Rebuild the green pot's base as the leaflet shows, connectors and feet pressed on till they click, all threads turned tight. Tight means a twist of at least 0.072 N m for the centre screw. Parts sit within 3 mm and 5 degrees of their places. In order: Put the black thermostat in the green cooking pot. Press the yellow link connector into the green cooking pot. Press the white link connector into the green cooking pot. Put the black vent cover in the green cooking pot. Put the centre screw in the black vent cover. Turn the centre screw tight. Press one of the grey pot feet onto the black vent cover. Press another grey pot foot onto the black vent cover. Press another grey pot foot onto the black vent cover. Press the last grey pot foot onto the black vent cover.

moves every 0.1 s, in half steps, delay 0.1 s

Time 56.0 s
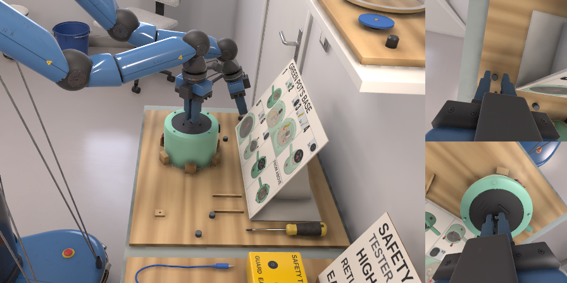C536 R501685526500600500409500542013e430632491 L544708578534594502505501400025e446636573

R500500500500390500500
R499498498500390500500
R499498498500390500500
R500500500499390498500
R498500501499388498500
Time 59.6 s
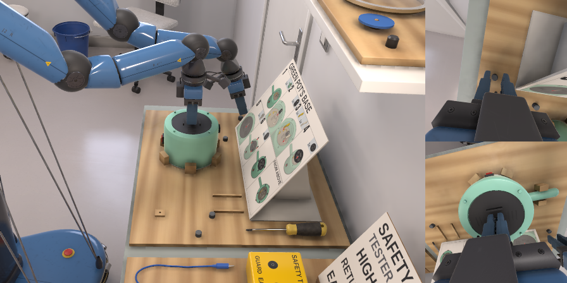C536 R501688526500600500495500600008e429633491 L544708578534594502505501400025e446636573

R500500500500536500500
R500500500500568500500
R500500500500594500500
R500500500500606500500
R500500500500610500500
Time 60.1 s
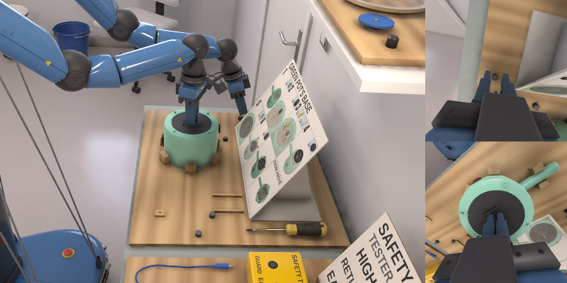C536 R501688526500600500552500586008e429632491 L544708578534594502505501400025e446636573

R500500500501612502500
R500500500503610501500
R499500498502610499500
R499500498500610500500
R499500498500610500500
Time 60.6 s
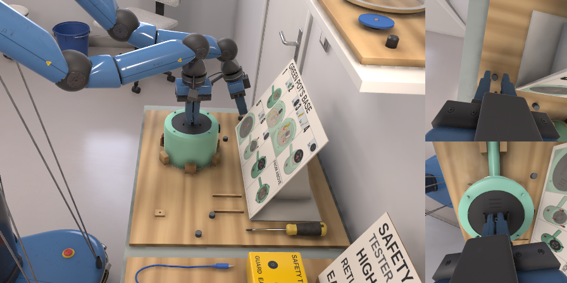C536 R501688526500600500599500488008e429633491 L544708578534594502505501400025e446636573

R498500501500610500500
R498500501501610502500
R498500501501610502500
R498500501501610502500
R498500501500610500500
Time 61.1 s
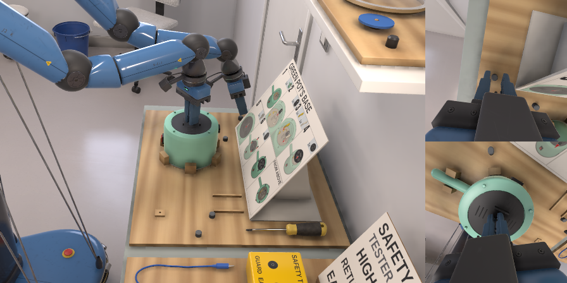C536 R501688526500600500539500408008e430632491 L544708578534594502505501400025e446636573

R498500501500610500500
R498500501502610499500
R500500500502610499500
R500500500503610501500
R500500500503610501500
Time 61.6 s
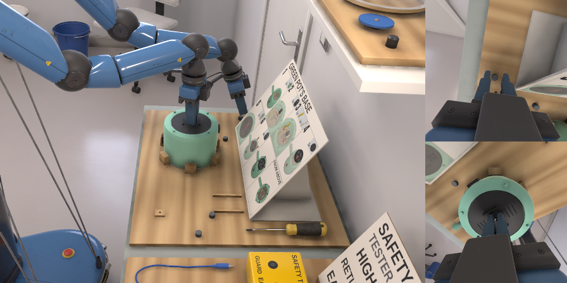C536 R501688526500600500440500420008e429632491 L544708578534594502505501400025e446636573

R500500500500610500500
R500500500500610500500
R501500502500610500500
R501500502500610500500
R500500500502610499500
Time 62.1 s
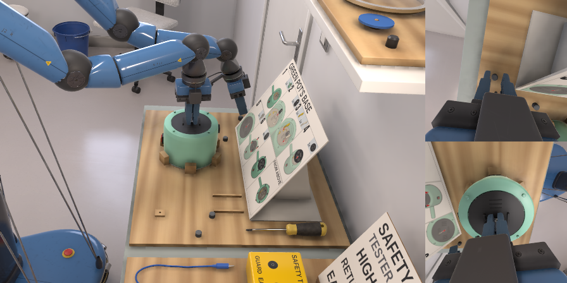C536 R501688526500600500401500512008e430632491 L544708578534594502505501400025e446636573

R500500500502610499500
R500498500500602500510
R500498500500562500505
R500498500500522500500
R500500500
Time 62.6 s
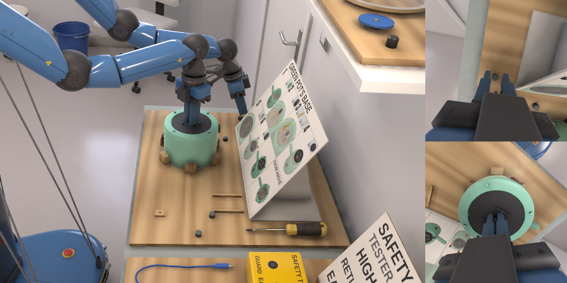C536 R501688526500600500431500573018e429632491 L544708578534594502505501400025e446636573

hold
hold
R500498500500496500500
R500490500500484500500
R498484501500464500500
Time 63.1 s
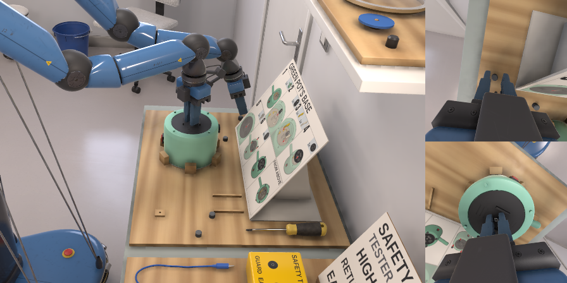C536 R501687526500600500430500571013e430632491 L544708578534594502505501400025e446636573

R498488501500432500500
R499496498500404500500
R499498498500392500500
R500500500500390500500
R500500500500390500500
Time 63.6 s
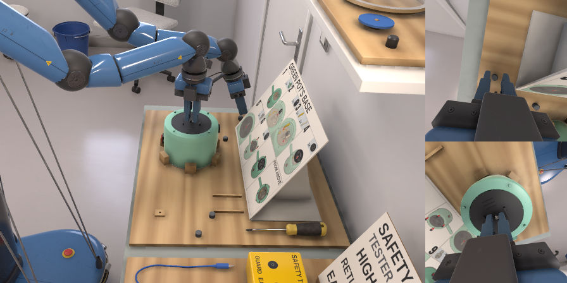C536 R501685526500600500400500501013e430632491 L544708578534594502505501400025e446636573

R500498500499390498500
R498498501499390498500
R498500501500390500500
R500500500498390501500
R500500500500390500500
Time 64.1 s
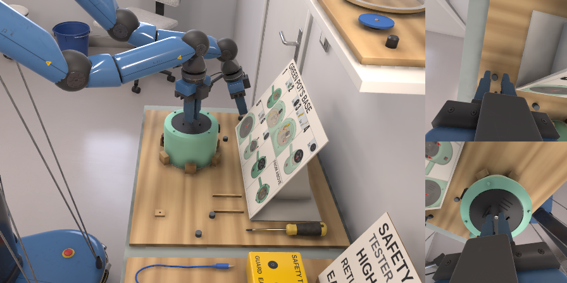C536 R501685526500600500448500414013e430632491 L544708578534594502505501400025e446636573

R500500500500390500500
R499500498499390498500
R499498498499390498500
R498498501498390501500
R498498501498390501500
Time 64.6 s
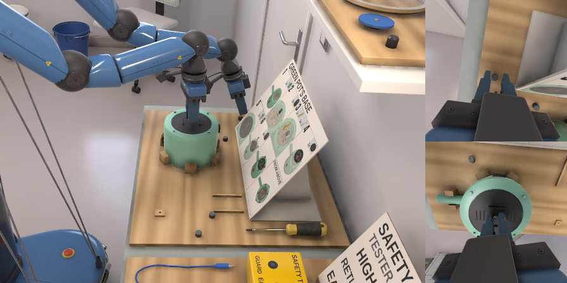C536 R501685526500600500548500412013e430632491 L544708578534594502505501400025e446636573

R500500500500390500500
R500500500500392500500
R500500500500392500500
R500500500499390498500
R500498500499390498500
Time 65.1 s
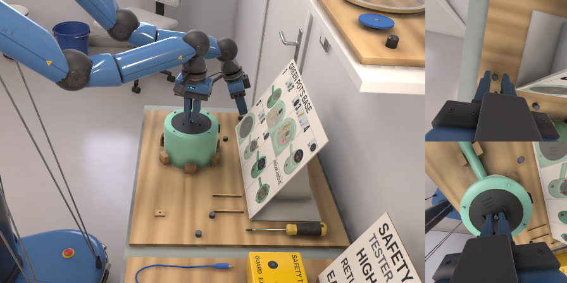C536 R501686526500600500600500497013e430632491 L544708578534594502505501400025e446636573

R498498501500390500500
R498500501500390500500
R499500498500390500500
R499500498499396498500
R500498500499436498500
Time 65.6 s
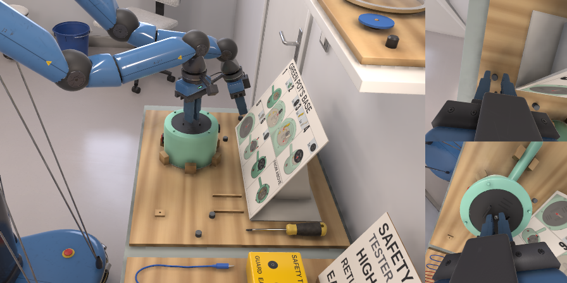C536 R501685526500600500553500585013e429632491 L544708578534594502505501400025e446636573

R500500500500478500500
hold
hold
R498506501
R498514501500500500487
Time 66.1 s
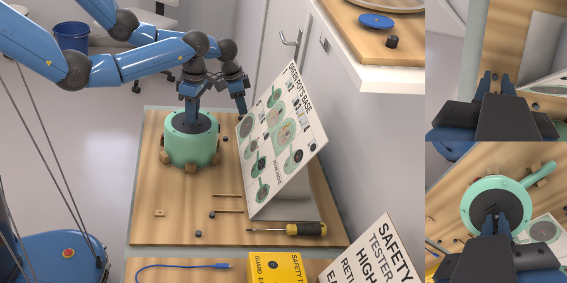C536 R501686526500600500536500593013e429632491 L544708578534594502505501400025e446636573

R498512501
hold
hold
hold
hold
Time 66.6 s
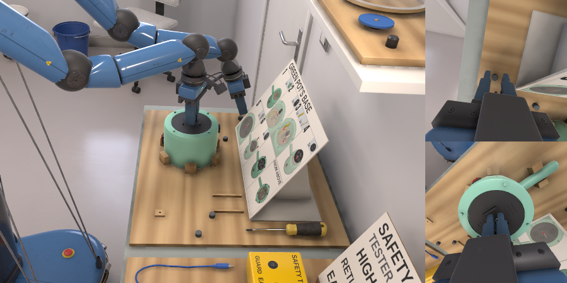C536 R501688526500600500536500593008e429632491 L544708578534594502505501400025e446636573

R500500500500504500500
R500500500500518500500
R500500500500536500500
R500500500500568500500
R500500500500596500500
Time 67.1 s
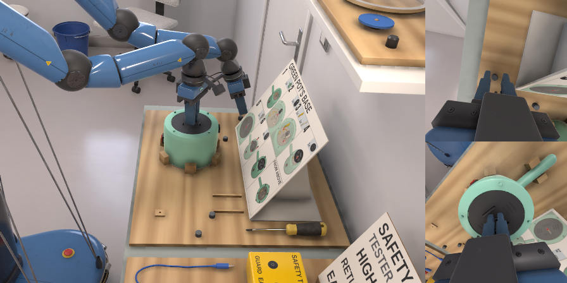C536 R501688526500600500562500579008e429632491 L544708578534594502505501400025e446636573

R500500500500606500500
R500500500500608500500
R500500500500610500500
R500500500500610500500
R500500500502610499500
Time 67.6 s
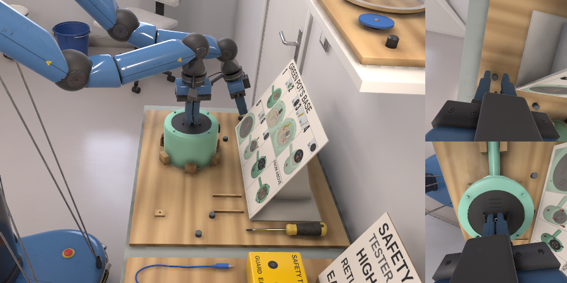C536 R501688526500600499599500487008e430632491 L544708578534594502505501400025e446636573

R500500500502610499500
R500500500501610502500
R499500498501610502500
R500500500500610500500
R498500501500610500500
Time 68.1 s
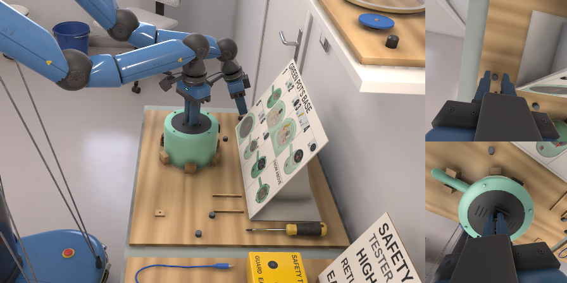C536 R501688526500600500539500408008e430632491 L544708578534594502505501400025e446636573

R498500501502610499500
R498500501502610499500
R498500501501610502500
R498500501501610502500
R500500500500610500500
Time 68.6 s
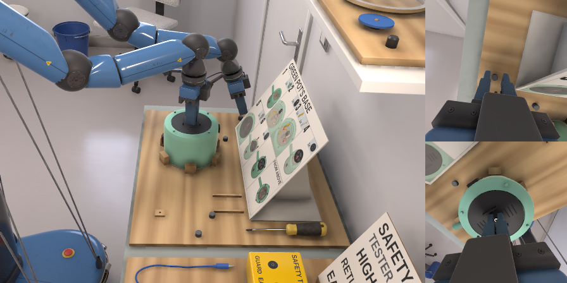C536 R501688526500600500448500414008e430632491 L544708578534594502505501400025e446636573

R500500500500610500500
R500500500502610499500
R500500500502610499500
R500500500500610500500
R500500500500610500500
